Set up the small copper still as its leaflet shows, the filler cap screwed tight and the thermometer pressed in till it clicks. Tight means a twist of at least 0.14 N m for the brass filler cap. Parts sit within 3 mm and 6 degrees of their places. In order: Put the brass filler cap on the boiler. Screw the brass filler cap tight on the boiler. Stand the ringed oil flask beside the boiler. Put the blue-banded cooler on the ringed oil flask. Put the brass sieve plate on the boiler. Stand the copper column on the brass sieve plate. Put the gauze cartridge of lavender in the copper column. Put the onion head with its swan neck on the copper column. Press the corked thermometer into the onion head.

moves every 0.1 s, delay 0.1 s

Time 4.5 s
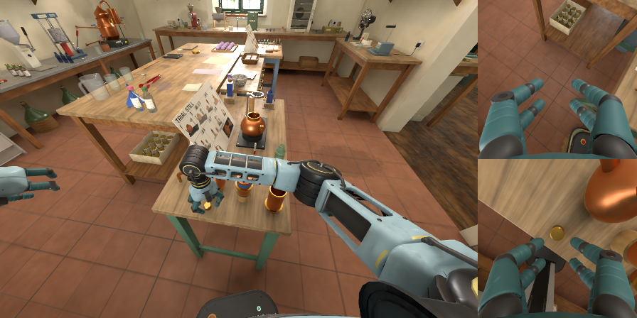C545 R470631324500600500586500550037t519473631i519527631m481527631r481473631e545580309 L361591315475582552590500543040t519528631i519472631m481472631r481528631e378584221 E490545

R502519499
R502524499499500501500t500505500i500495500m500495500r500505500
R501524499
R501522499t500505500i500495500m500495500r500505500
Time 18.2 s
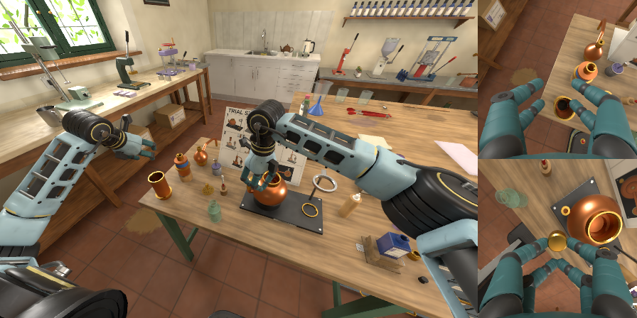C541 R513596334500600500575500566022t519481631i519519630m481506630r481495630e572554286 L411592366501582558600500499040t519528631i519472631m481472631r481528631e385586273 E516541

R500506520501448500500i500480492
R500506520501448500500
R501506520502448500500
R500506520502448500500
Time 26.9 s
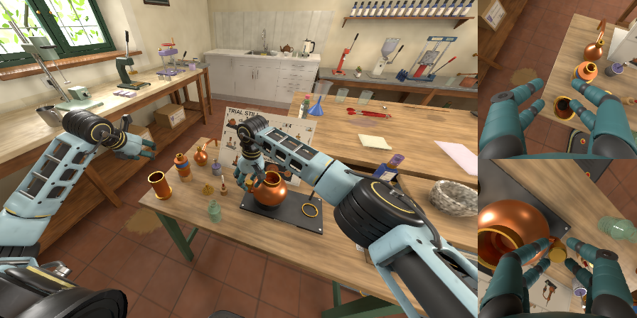C541 R507612347500600500410500457022t518481631i519520631m481519631r481481631e555562287 L411592366501582558600500499040t519528631i519472631m481472631r481528631e385586273 E516541

R501499498500424500500t500505498i500493498m500492497r500509497
R501499498500424499500t500501500i500498500m500499500r500501500
R501499499500424499500t500500501
R501499499500424499500
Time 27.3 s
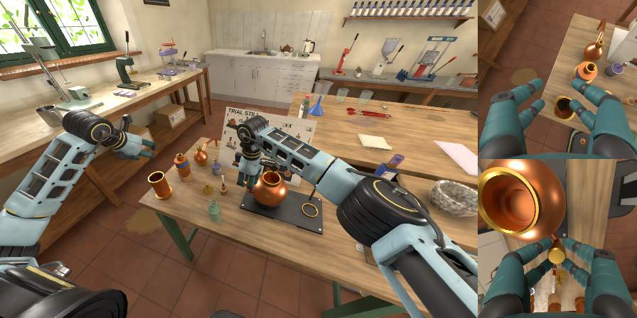C541 R507612347500600500469500405014t518485630i519516630m481514630r481486630e556561287 L411592366501582558600500499040t519528631i519472631m481472631r481528631e385586273 E516541

R501500499500423500500
R500500498500423500500
R500500498500423500500
R501499498500424500500
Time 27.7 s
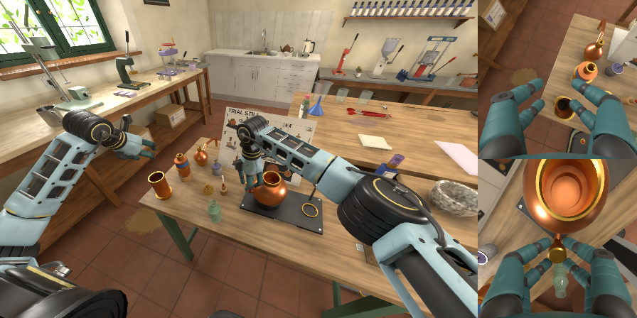C541 R507612347500600500548500412017t518483631i519516631m481516631r481483631e556560287 L411592366501582558600500499040t519528631i519472631m481472631r481528631e385586273 E516541

R501499498500424500500
R501499499500424500500
R501499499500424500500
R501499499500423500500
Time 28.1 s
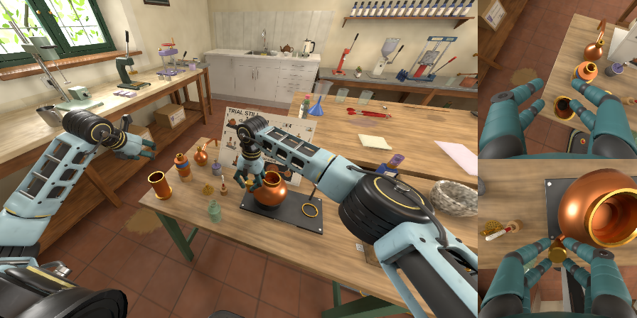C541 R507612347500600500597500474017t518483631i519516631m481516631r481483631e556559288 L411592366501582558600500499040t519528631i519472631m481472631r481528631e385586273 E516541

R501499498500423500500
R501499498500423500500
R501499498500424500500
R501500498500424500500
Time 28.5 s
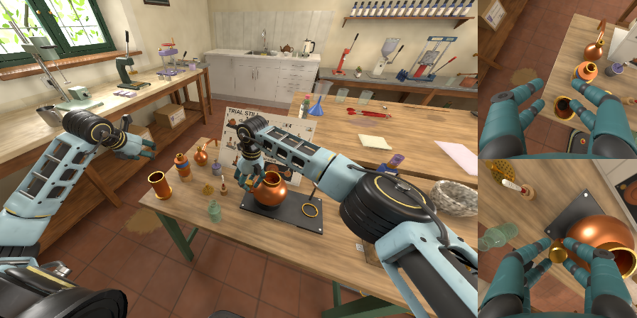C541 R507612347500600500585500553017t518483631i519516631m481516631r481483631e556558288 L411592366501582558600500499040t519528631i519472631m481472631r481528631e385586273 E516541

R501500499500424500500e497503500
R501500499500424500500
R501499499500425500500
R501499498500434500500
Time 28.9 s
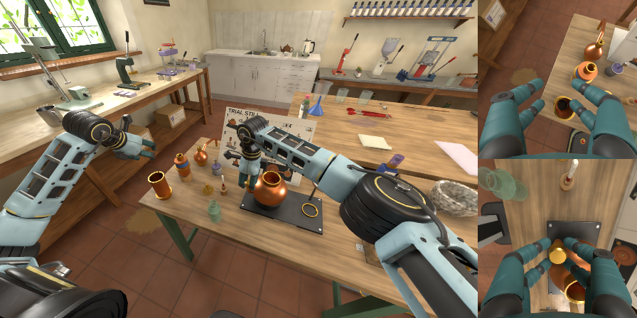C541 R507612347500600500521500598017t518483631i519516631m481516631r481483631e556559288 L411592366501582558600500499040t519528631i519472631m481472631r481528631e385586273 E516541

R501499498500445500500t500506500i500496500m500495500r500505500
R501499498500464500500
Rt500506500i500496500m500495500r500505500
Rt500506500i500496501m500495500r500505500
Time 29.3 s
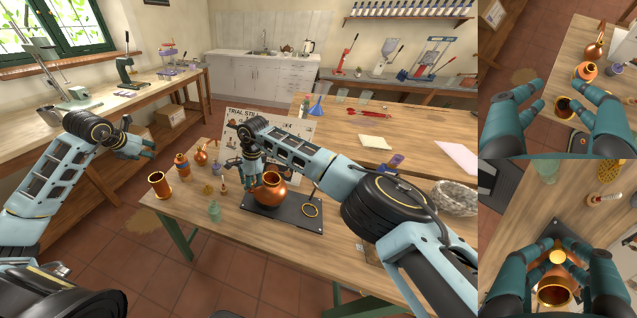C541 R507612347500600500466500594009t518488632i519514631m481513631r481487631e557558288 L411592366501582558600500499040t519528631i519472631m481472631r481528631e385586273 E516541

Rt500506500i500496500m500495500r500505500
Rt500506500i500495500m500494500r500505500
R500500498500502500500i500494500m500494500r500506500
R500500499500512500500m500494499
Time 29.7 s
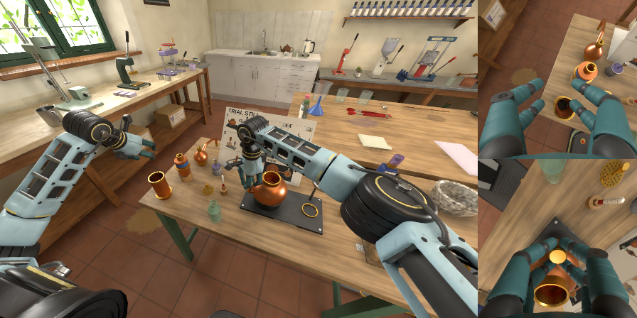C541 R507612347500600500462500593000t518493632i519510631m481510632r481491632e557558288 L411592366501582558600500499040t519528631i519472631m481472631r481528631e385586273 E516541

R500500499500526500500t500504498i500498499m500496498r500503498
R501500499500545500500t500508496i500491496m500488495r500510495
R501500498500560500500t500512494i500485492m500482491r500516492
R501500498500570500500t500516491i500477487m500474485r500524486
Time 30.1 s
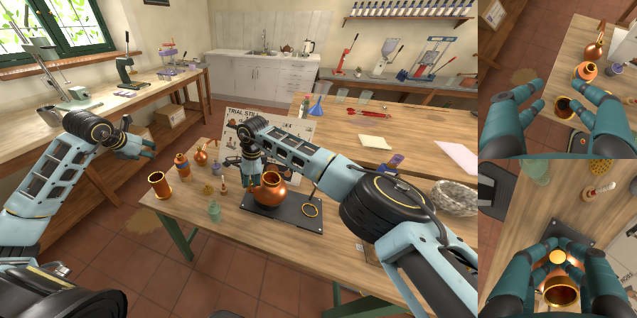C541 R507612347500600500490500600000t519495631i519507631m481508632r481493631e556558288 L411592366501582558600500499040t519528631i519472631m481472631r481528631e385586273 E516541

R500499498501575500500m500476486r500522487
R500499498501577500500m500478487r500521488
R500499498501577500500
R500499498500577500500
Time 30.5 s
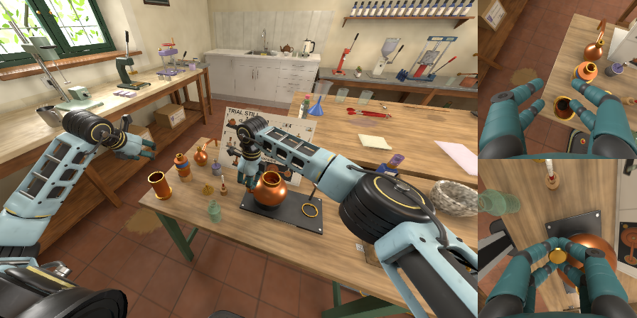C541 R507612347500600500563500577000t519496631i519507631m481505631r481495630e556559287 L411592366501582558600500499040t519528631i519472631m481472631r481528631e385586273 E516541

R501499498500577500500
R501499498500578500500
R501499498501578500500
R501499498501578500500
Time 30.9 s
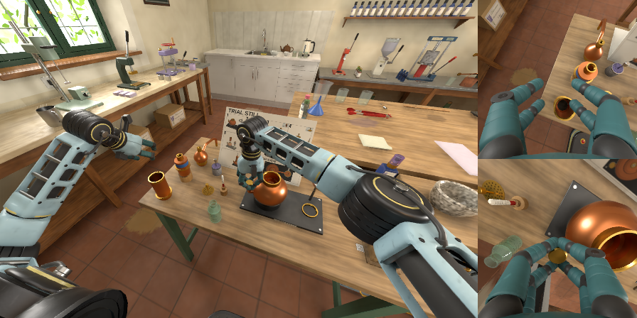C541 R507612347500600500600500506000t519496631i519507631m481506631r481495630e556559287 L411592366501582558600500499040t519528631i519472631m481472631r481528631e385586273 E516541

R501499498501577500500e497506500
R501499498501577500500
R501499498501577500500i500479488
R501499498501578500500
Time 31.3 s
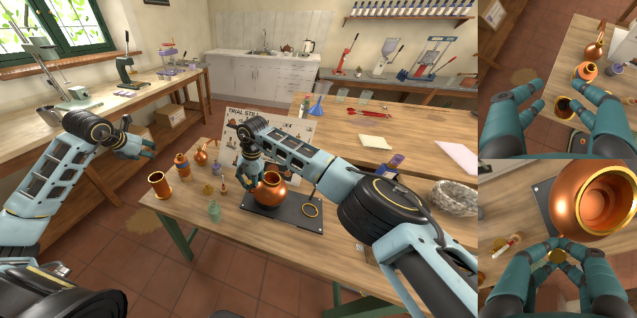C541 R507612347500600500573500431000t520496631i519506631m481506631r481495631e556560287 L411592366501582558600500499040t519528631i519472631m481472631r481528631e385586273 E516541

R501499498500578501500
R501499498500578501500
R501499498500577501500
R500499498500577500500
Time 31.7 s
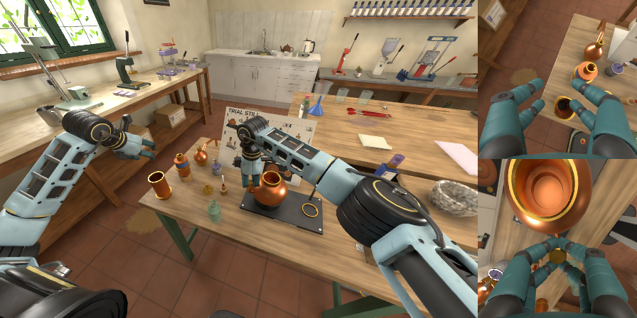C541 R507612347500600500499500400000t520496631i519506631m481506631r481495631e556561287 L411592366501582558600500499040t519528631i519472631m481472631r481528631e385586273 E516541

R500499498500577500500
R500499498500578500500
R500499498500578500500
R501499498500578500500
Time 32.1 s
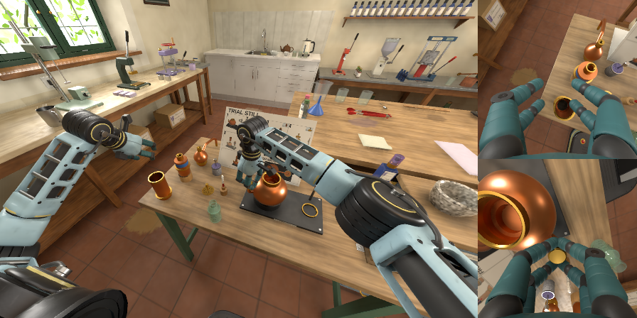C541 R507613347500600500426500433000t520496631i519506631m481506631r481495631e556562287 L411592366501582558600500499040t519528631i519472631m481472631r481528631e385586273 E516541

R501499498500577500500
R501499498500577500500
R500499498501575500500
R500499498501567500500
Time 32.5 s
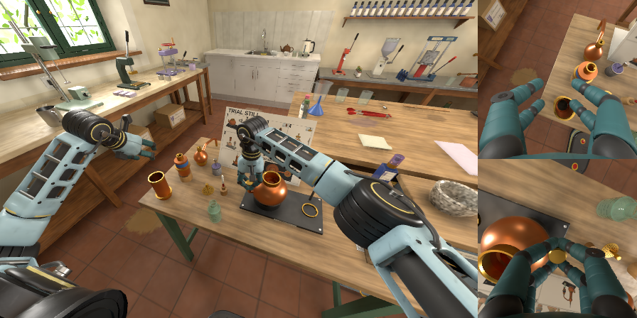C541 R507613347501600500400501508000t520496631i519506631m481506631r481495631e555562287 L411592366501582558600500499040t519528631i519472631m481472631r481528631e385586273 E516541

R500499498501555501500e496511499
R500499498500537501500
hold
hold
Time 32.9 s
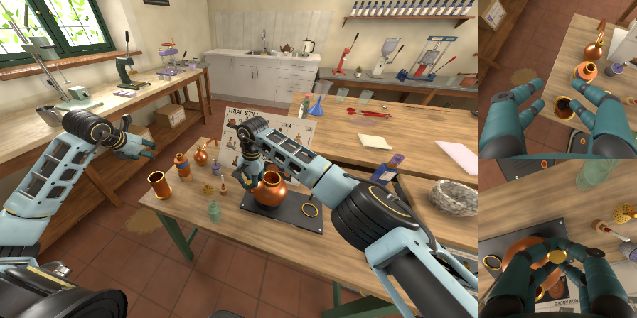C541 R507613347500600500420500560000t520499629i519505630m481506631r481495631e555564287 L411592366501582558600500499040t519528631i519472631m481472631r481528631e385586273 E516541

hold
hold
hold
Rt499511494r500521488
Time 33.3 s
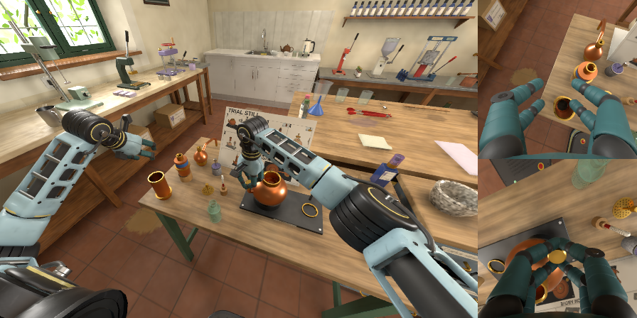C541 R507613347500600500423500564000t520499629i519506631m481506631r481495631e554565287 L411592366501582558600500499040t519528631i519472631m481472631r481528631e385586273 E516541

Rt499505497i500486492m500485491r500514492
Rt499493501i500500498m500499497r500500498
Rt499485502i500509500m500509499r500490500
Rt499484502i500512501m500512500r500488500
R501498497t499485502i500513502m500512501r500487501
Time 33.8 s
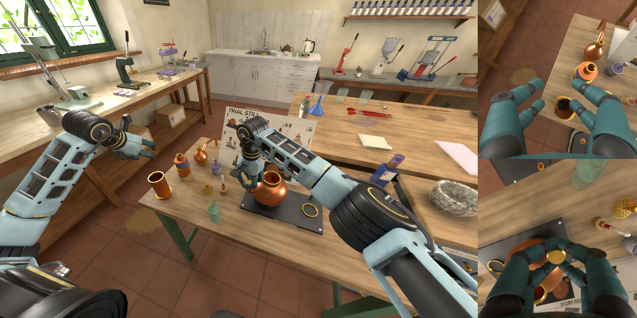C541 R507613347500600500423500564001t519491630i519508630m481509630r481491630e554565287 L411592366501582558600500499040t519528631i519472631m481472631r481528631e385586273 E516541

Rt499493501r500490501
Rt500499501i500503501m500502501r500496501
R502500499500498500500t500502500i500499500r500501500
R502499498500487500500m500499500
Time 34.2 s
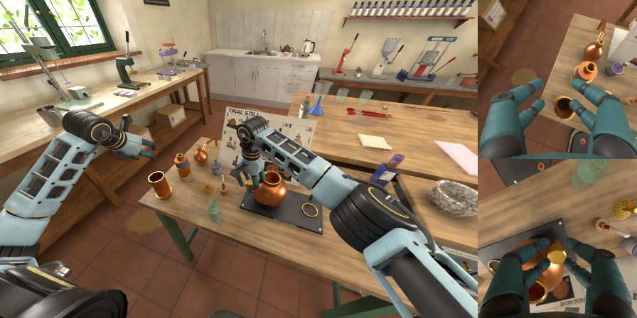C541 R507612347500600500423500564020t518482631i519518631m481518631r481481631e555565287 L411592366501582558600500499040t519528631i519472631m481472631r481528631e385586273 E516541

R501498498500473500500i500499500
R501498497500454500500
R501498498500439500500
R501499498500429500500
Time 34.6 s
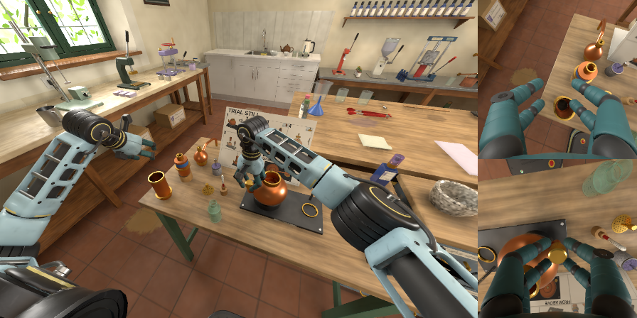C541 R507612347500600500408500538017t519483631i519517631m481517631r481483631e555565287 L411592366501582558600500499040t519528631i519472631m481472631r481528631e385586273 E516541

R501499499500424500500e498497500
R501499498500422500500
R501499498500421500500
R501499498501421500500
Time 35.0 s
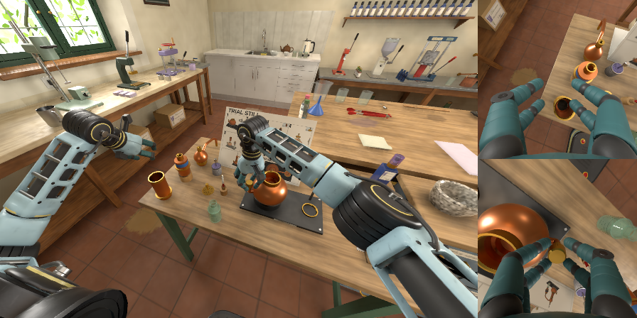C541 R507612347500600500408500460017t519483631i519517631m481517631r481483631e555564287 L411592366501582558600500499040t519528631i519472631m481472631r481528631e385586273 E516541

R501500498500421500500
R500499499500421500500
R500499499500421499500
R500499499501421500500
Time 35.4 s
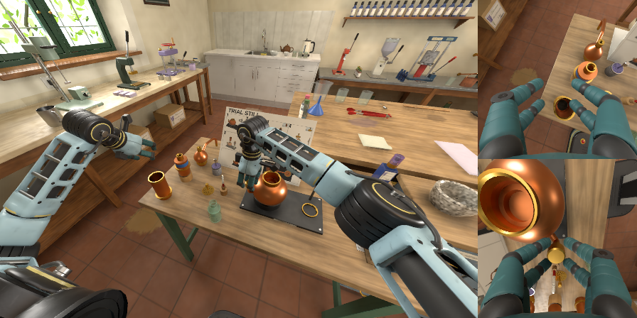C541 R507612347500600500468500405017t519483631i519517631m481517631r481483631e556563287 L411592366501582558600500499040t519528631i519472631m481472631r481528631e385586273 E516541

R501499498501422500500
R501499498500422500500
R502499498500422500500
R501499499500421500500
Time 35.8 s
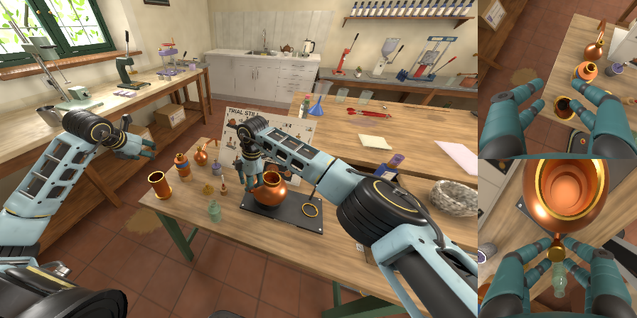C541 R507612347500600500549500413017t519483631i519517631m481517631r481483631e556561287 L411592366501582558600500499040t519528631i519472631m481472631r481528631e385586273 E516541

R501500499500421500500
R501500499500421500500
R501499498500421500500
R501499498500421500500
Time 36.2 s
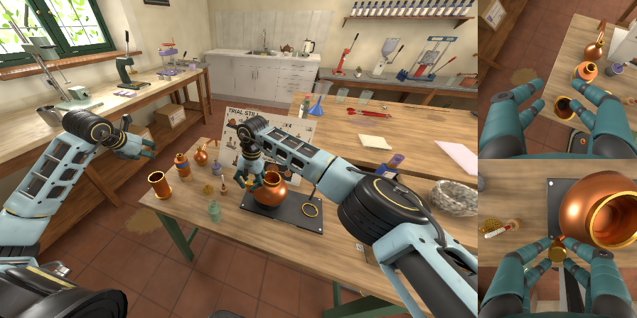C541 R507612347500600500598500478017t519483631i519517631m481517631r481483631e556560287 L411592366501582558600500499040t519528631i519472631m481472631r481528631e385586273 E516541

R501499498500421500500
R501499499500421500500e498502499
R501499499500421500500
R501499498500422500500
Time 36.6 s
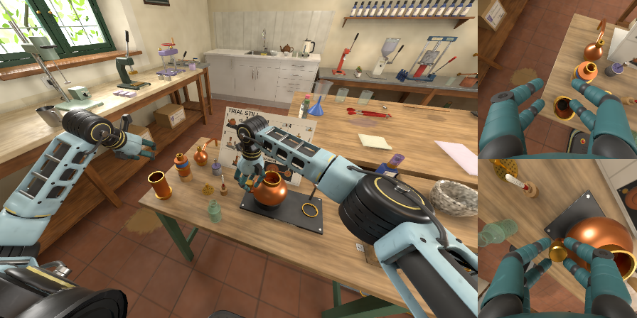C541 R507612347500600500581500558017t519483631i519517631m481517631r481483631e556559288 L411592366501582558600500499040t519528631i519472631m481472631r481528631e385586273 E516541

R501500498500422500500
R501500498500422500500
R501499499500423500500
R501499499500431500500
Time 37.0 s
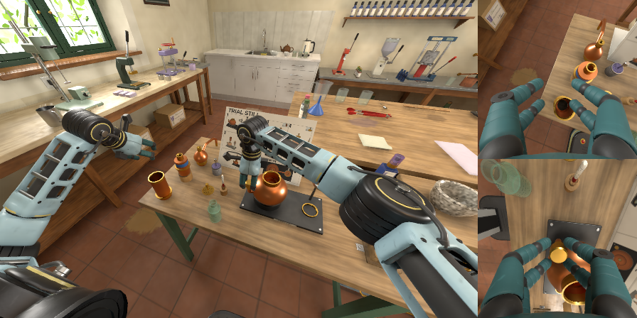C541 R507612347500600500512500599017t519483631i519517631m481517631r481483631e557559288 L411592366501582558600500499040t519528631i519472631m481472631r481528631e385586273 E516541

R500499499500444500500t500505500i500494500m500495500r500505500
R500500498500463500500
Rt500505500i500494500
R501499498t500505500i500494500m500495500r500505500
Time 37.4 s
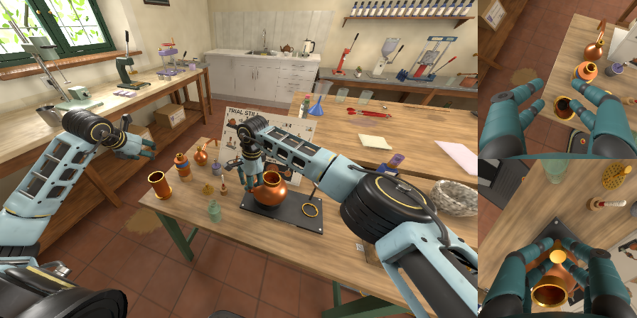C541 R507612347500600500456500590009t519487631i519513631m481513631r481486631e557559288 L411592366501582558600500499040t519528631i519472631m481472631r481528631e385586273 E516541

R501499498500497500500t500505500i500494500m500501500r500505500
Rt500505500i500494500m500501500
Rt500505500i500495500r500499500
Rt500503498i500494496m500492497r500506497
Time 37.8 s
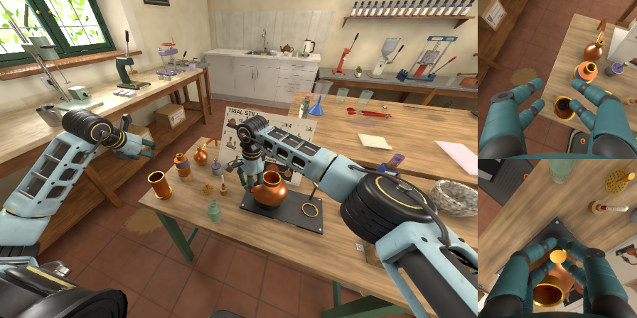C541 R507612347500600500452500588000t519493631i519508632m481514631r481490631e557559288 L411592366501582558600500499040t519528631i519472631m481472631r481528631e385586273 E516541

Rt500507496i500486493m500484494r500514494
Rt500508495i500484491m500482492r500516492
R501499498500502500500m500484493r500515493
R500499498500513500500t500510495i500482490m500484492r500514492
R500499498500527500500t500511495i500481489m500483492r500516492
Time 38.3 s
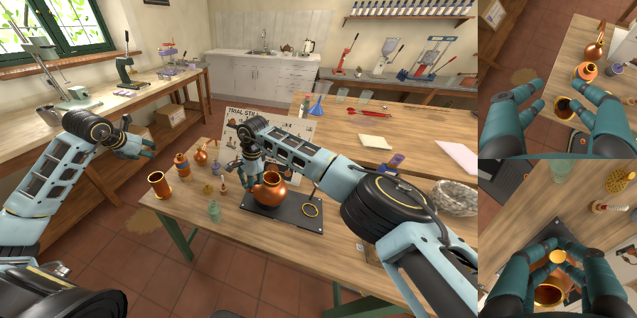C541 R507612347500600500452500588000t519494630i519506631m481507629r481495629e557559287 L411592366501582558600500499040t519528631i519472631m481472631r481528631e385586273 E516541

R500499498500545500500t500512494i500479488m500482491r500517491
R500499498500560500500
R500499497501570500500i500479488m500482490
R501499498501575500500
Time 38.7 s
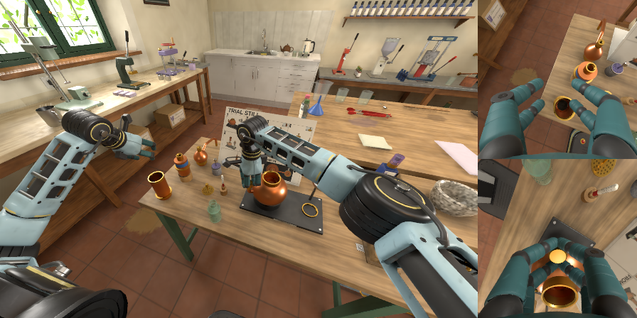C541 R507612347500600500488500599000t519495630i519506631m481506630r481495629e556559287 L411592366501582558600500499040t519528631i519472631m481472631r481528631e385586273 E516541

R501499498501577500500r500517490
R501499498500578501500
R501499497500578501500
R501499497500578501500e498506500
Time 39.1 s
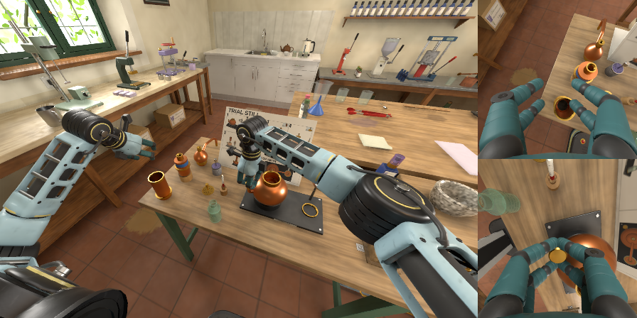C541 R507612347501600500563499578000t519495630i519506631m481507630r481495629e556559287 L411592366501582558600500499040t519528631i519472631m481472631r481528631e385586273 E516541

R501499497501578500500
R501499497501577500500
R501499497500577500500
R501499497500577500500
